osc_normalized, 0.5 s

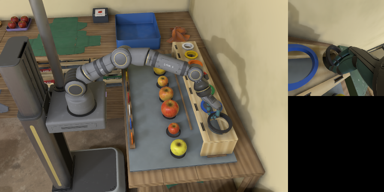R 657 -199 161, 2 -2 -100, 64 -77 2, 6, tips 13 29 105, 18 48 105, 3 47 106. Base. Camera 279 -925 1028, 7 71 -70, 99 -10 0

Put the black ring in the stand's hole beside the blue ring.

[0.016, 0.007, -0.062, -0.020, 0.041, 0.000, 1.00, 0.000, 0.000, 0.000, 0.000, 0.000, 0.000, 0.000, 0.000, 0.000, 0.000, 0.000, 0.000]
